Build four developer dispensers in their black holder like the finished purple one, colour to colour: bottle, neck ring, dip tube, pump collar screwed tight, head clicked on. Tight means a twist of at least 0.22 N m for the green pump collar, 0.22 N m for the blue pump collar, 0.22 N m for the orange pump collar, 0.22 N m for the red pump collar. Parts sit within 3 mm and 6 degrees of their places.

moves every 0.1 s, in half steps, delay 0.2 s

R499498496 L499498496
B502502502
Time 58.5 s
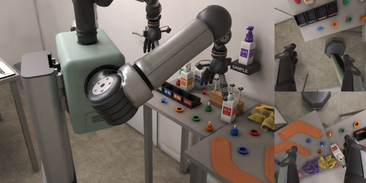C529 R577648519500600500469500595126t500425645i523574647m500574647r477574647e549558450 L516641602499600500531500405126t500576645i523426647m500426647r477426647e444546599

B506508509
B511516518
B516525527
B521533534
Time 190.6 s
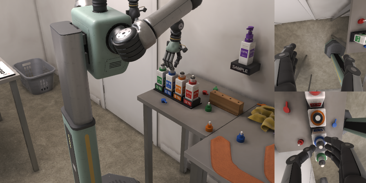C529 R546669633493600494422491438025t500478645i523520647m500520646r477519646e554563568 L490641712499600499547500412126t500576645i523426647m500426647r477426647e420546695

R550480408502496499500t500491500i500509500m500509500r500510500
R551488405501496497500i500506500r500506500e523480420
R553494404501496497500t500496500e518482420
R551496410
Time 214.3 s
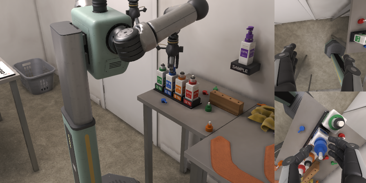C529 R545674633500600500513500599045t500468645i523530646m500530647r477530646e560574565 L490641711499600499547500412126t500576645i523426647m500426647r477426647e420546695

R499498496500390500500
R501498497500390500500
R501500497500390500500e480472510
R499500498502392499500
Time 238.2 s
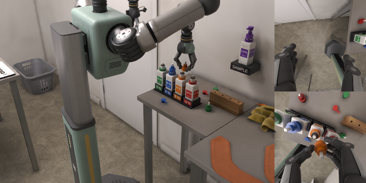C529 R559664613500600499593500465032t500476645i523519646m500525648r477518646e565563545 L490641712499600499547500412126t500576645i523426647m500426647r477426647e420546695

R498500501503494501500i500501500m500493498r500501500
Rt500506499i500499500m500492498r500499500
Rt500510497i500497499m500490497r500497499
Rt500513496i500495499m500489497r500495499
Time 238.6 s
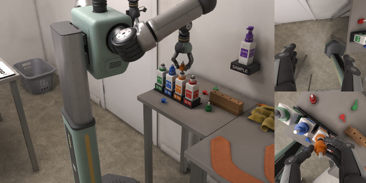C529 R557665618500600500598500480032t500475645i523520646m500525647r477519646e564564549 L490641711499600499547500412126t500576645i523426647m500426647r477426647e420546695

Rt500511497i500497499r500497499
Rt500509498i500499500m500490498r500499500
Rt500505499i500501500m500491498r500501500
R500500494t500503500i500503501m500491498r500502501
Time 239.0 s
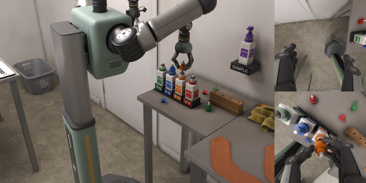C529 R557665618500600500598500480031t500477644i523517645m500526647r477516645e564564549 L490641712499600499547500412126t500576645i523426647m500426647r477426647e420546695

Rt500502500m500492498r500503501
Rt500501500i500503501r500503501
R499498496m500493498
Ri500502500m500494499r500502500
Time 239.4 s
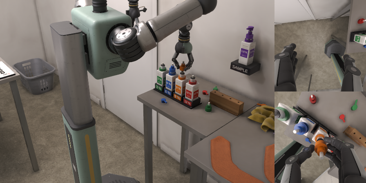C529 R557665618500600500598500480032t500476645i523519646m500526647r477517646e564564549 L490641711499600499547500412126t500576645i523426647m500426647r477426647e420546695

Rt500502499
R499502496m500495499
R499510496
R499516496t500504499i500499500m500493499
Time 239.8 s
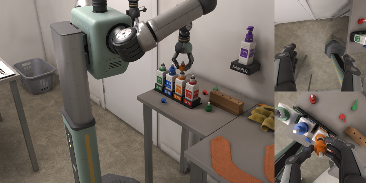C529 R557665618500600500598500480032t500475645i523521646m500525647r477519646e564564549 L490641712499600499547500412126t500576645i523426647m500426647r477426647e420546695

R497518499t500508498i500498500m500492498r500498500
R497518499t500509498i500497500m500491498r500497500
R499518496
R499514496t500506498i500499500m500493498r500499500
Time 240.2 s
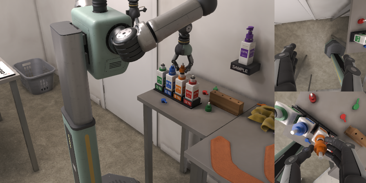C529 R557668618500600500598500480032t500475645i523520646m500524647r477520646e564566549 L490641711499600499547500412126t500576645i523426647m500426647r477426647e420546695

R499512498t500504499i500501500r500501500
R499510498t500502499i500502500m500493498r500502500
Rm500494498
Rt500502499i500502500r500502500
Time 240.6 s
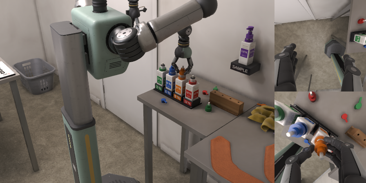C529 R557672618500600500598500480031t500476645i523519646m500525647r477517646e565568550 L490641711499600499547500412126t500576645i523426647m500426647r477426647e420546695

Rm500495499r500501500
Rt500506499i500499500m500493499r500499500
Rt500509497i500497499m500491498r500497499
R499500496500504500500t500511497i500496499m500490498r500496499
R499500496500526500500t500509497
R499500498500554500500t500507498i500499500m500491498r500499500
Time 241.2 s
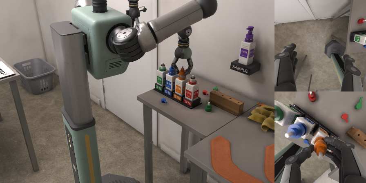C529 R557673618500600500598500480031t500476645i523519646m500525647r477518646e565568550 L490641711499600499547500412126t500576645i523426647m500426647r477426647e420546695

R499500498500584500500t500505499i500501501m500492499r500501501
R499500498500604500500t500503500i500502501m500493499r500502501
R499500498501614502500t500502500i500502501r500503501e508524499
R499500496501616502500i500502500m500494498e503510501
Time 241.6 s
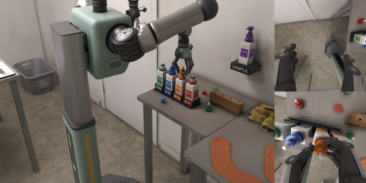C529 R557673618501600500577500436031t500477645i523518646m500525647r477517646e566571550 L490641712499600499547500412126t500576645i523426647m500426647r477426647e420546695

R499500496500616500500t500502499i500502500e499500503
R499500498500618500500m500495499e500504504
R499500498500618500500t500502499r500501500e500502504
R499500496500616500500
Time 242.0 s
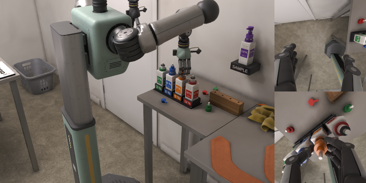C529 R557673618500600500500500400031t500476645i523520646m500525647r477519646e567574550 L490641711499600499547500412126t500576645i523426647m500426647r477426647e420546695

R499498496500616500500t500504499m500493498r500500499e499500503
R501498497501616502500t500506499i500499500r500499500
R499498496500616500500t500507498i500498499m500492498r500498499e499498503
R499500496500616500500t500508498e498498505
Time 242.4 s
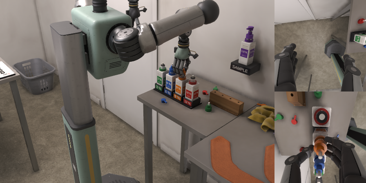C529 R557673618500600500423500437031t500475645i523521646m500524647r477519646e567574550 L490641711499600499547500412126t500576645i523426647m500426647r477426647e420546695

R499500496500616500500t500506499e499500503
R500500496501618502500t500505499m500493498e500502500
R499500496501616502500i500500501e499500503
R499500496500618500500r500500501e498498505
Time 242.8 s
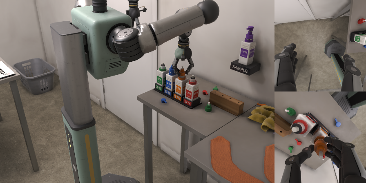C529 R557673618500600500402500519030t500476645i523519645m500524647r477518645e567574549 L490641711499600499547500412126t500576645i523426647m500426647r477426647e420546695

R499500496500616500500t500504499m500494499r500501501
R499500496500616500500t500503499i500501500e501504502
R499500496501618502500r500501500e499502503
R497500497501614502500t500502500m500495499r500501500e498498505
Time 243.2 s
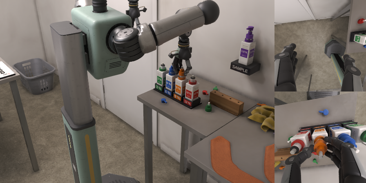C529 R557673617500600500453500588031t500476645i523519646m500524647r477518646e568575549 L490641712499600499547500412126t500576645i523426647m500426647r477426647e420546695

R497500497500618500500t500502500i500501500e501504502
R497498499500616500500
R499500498500594500500
R499500496500570500500m500496499e504516500
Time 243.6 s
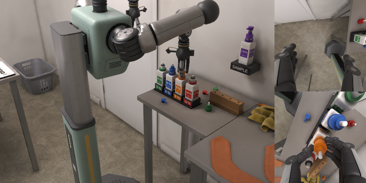C529 R557673617500600500538500593032t500475645i523520646m500524647r477519646e567574549 L490641711499600499547500412126t500576645i523426647m500426647r477426647e420546695

R499498496500542500500t500501500m500499500
R499498496500518500500t500499500m500501500
R499498498500506500500i500501500r500501500
Rt500499500m500501500r500502500
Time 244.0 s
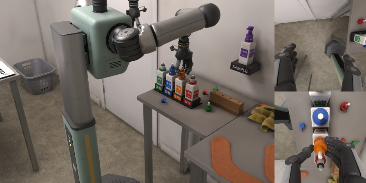C529 R557673617500600500574500567032t500475646i523521646m500525647r477519646e569578549 L490641711499600499547500412126t500576645i523426647m500426647r477426647e420546695

Rt500498500i500502500m500501500r500502500
Rt500497500i500504500m500503500r500504500
Rt500494499i500508500m500506499r500509500
Rm500504499
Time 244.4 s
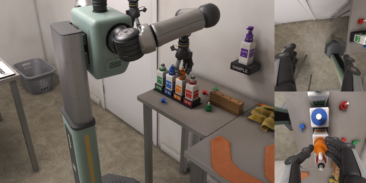C529 R557673618500600500575500566035t500473646i523522646m500526647r477521646e568578549 L490641712499600499547500412126t500576645i523426647m500426647r477426647e420546695

hold
R499498496502496499500t500499500
R499498496502476499500
R499496496500450500500
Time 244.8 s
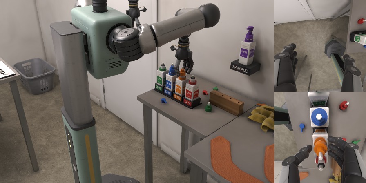C529 R557673618500600500575500566044t500468645i523529646m500530646r477529646e568578549 L490641712499600499547500412126t500576645i523426647m500426647r477426647e420546695

R499498496500422500500m500499500e492480507
R500498496500402500500
R499498496500392500500
R499498498500394500500e490476508
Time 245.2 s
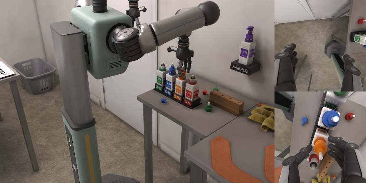C529 R557673617500600500538500592044t500468645i523529646m500530646r477530646e568576549 L490641711499600499547500412126t500576645i523426647m500426647r477426647e420546695

R500498496500392500500
R501498497502392499500
R499500498502392499500e487474509
R499498498500392500500
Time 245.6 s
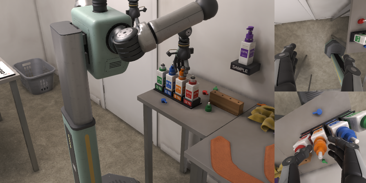C529 R557673617500600500459500591044t500469645i523529646m500530646r477530646e566570550 L490641712499600499547500412126t500576645i523426647m500426647r477426647e420546695

R499498498500392500500
R499498498500392500500e483476513
R499498498502392499500
R499498498502390499500
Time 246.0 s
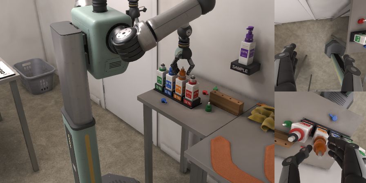C529 R557673618500600500406500534044t500469645i523529646m500530646r477530646e563565552 L490641712499600499547500412126t500576645i523426647m500426647r477426647e420546695

R499500496500390500500e480474516
R499500496500392500500
R497498499500392500500e492492507
R497498499502392499500e503506501
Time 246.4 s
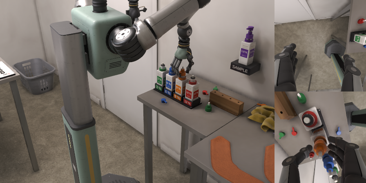C529 R558673618500600500411500454044t500469645i523529646m500530646r477530646e559559554 L490641711499600499547500412126t500576645i523426647m500426647r477426647e420546695

R499498498502392499500e501504502
R499498496500394500500e500502504
R499498496500394500500e498500505
R497498499502394499500e499500503
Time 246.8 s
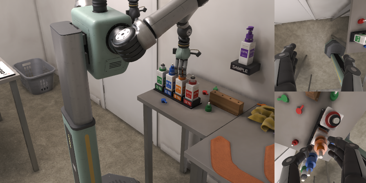C529 R557673618500600500473500404044t500469645i523529646m500530646r477530646e558558555 L490641711499600499547500412126t500576645i523426647m500426647r477426647e420546695

R497500497502392499500e497500503
R499500496500396500500t500502500i500499500m500498500r500499500e503506501
R499498496500414500500t500505500i500496500m500495500r500495500
R499498496502434499500t500505500
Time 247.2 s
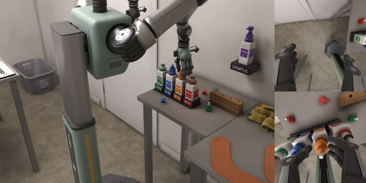C529 R557673618500600500551500414044t500469645i523529646m500530646r477530646e558557555 L490641712499600499547500412126t500576645i523426647m500426647r477426647e420546695

R499498496502464499500t500505500i500496500m500495500
R499498496500488500500t500505500i500496500m500495500r500496500
Ri500496500r500496500
R499498498500504500500t500507498i500498499m500497499r500497499
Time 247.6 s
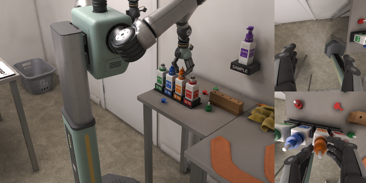C529 R557673618500600500581500441034t500473645i523525646m500525647r477525646e557556555 L490641711499600499547500412126t500576645i523426647m500426647r477426647e420546695

R499498498500526500500t500514495i500495498m500492497r500495498
R501500497500552500500t500520492i500492497m500489496r500492497
R501500497500578500500t500517493i500493498m500487496
R499498498500598500500t500516494i500494499m500482496r500494499
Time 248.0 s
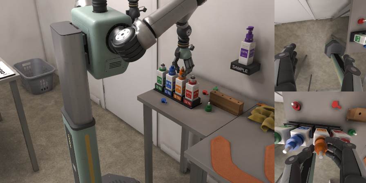C529 R557673618500600500572500431030t500478644i523521645m500526647r477520645e557557555 L490641712499600499547500412126t500576645i523426647m500426647r477426647e420546695

R499498498500608500500t500513496m500480495
R499498498500610500500t500512496
R499498498500608500500t500510497i500498500m500486497r500501501
R500498496500608500500t500507498i500500501m500488498r500503502
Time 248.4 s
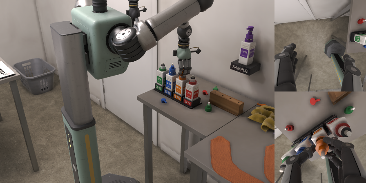C529 R557673618500600500507500400029t500481643i523516644m500528647r477513644e561562553 L490641711499600499547500412126t500576645i523426647m500426647r477426647e420546695

R500498496502610499500t500504499i500502501m500489498r500504502e512524493
R500500496500608500500t500502499i500503501m500490498r500505501
R499500496500608500500t500501500i500504501m500491498r500504501
R499500496500610500500t500501500m500492498r500504501
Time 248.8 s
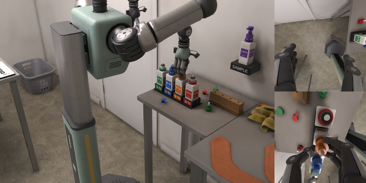C529 R558673618500600500432500427030t500479644i523517645m500527647r477516645e565568551 L490641712499600499547500412126t500576645i523426647m500426647r477426647e420546695

R499500496500608500500t500501500m500493498e508526499
R499498496500608500500e504516500
R499498496500608500500m500493498e499500503
R499500496500606500500t500504499m500492498r500500499
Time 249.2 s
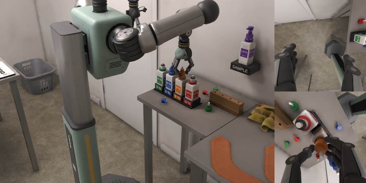C529 R558673618500600500400500501031t500477645i523521646m500526647r477520646e567574550 L490641712499600499547500412126t500576645i523426647m500426647r477426647e420546695

R497500497500608500500t500505499i500499500r500499500e499498503
R499500496501610502500t500506498m500492498e499498503
R499498496501608502500r500499500e502506499
R499500496500606500500e500502500
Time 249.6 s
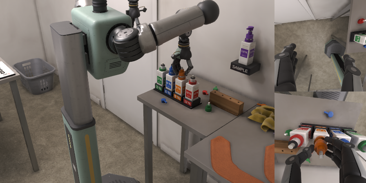C529 R558673617500600500432501574031t500477645i523520646m500525647r477520646e567575549 L490641711499600499547500412126t500576645i523426647m500426647r477426647e420546695

R497500497500608500500
R497498497500608500500t500505499e499498503
R497500497500608500500e499496503
R497500499500604500500
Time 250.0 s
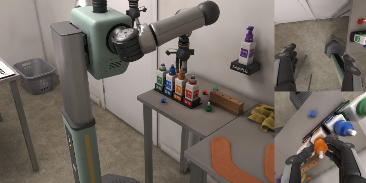C529 R557673617500600500508500600030t500477645i523520646m500525647r477519646e568576549 L490641711499600499547500412126t500576645i523426647m500426647r477426647e420546695

R497498499500590500500
R499500496500566500500t500503499m500494499
R499498496502538499500t500501500m500498500
R499498496502518499500t500499500m500501500
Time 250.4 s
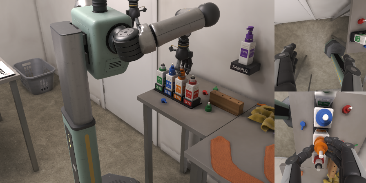C529 R557673618500600500571500571031t500477645i523520646m500525647r477519646e568577549 L490641712499600499547500412126t500576645i523426647m500426647r477426647e420546695

R499498498500506500500i500501500r500501500e498496505
Rt500499500i500502500m500501500r500502500
R499498498t500499500m500501500
Rt500497500i500504500m500503500r500504500
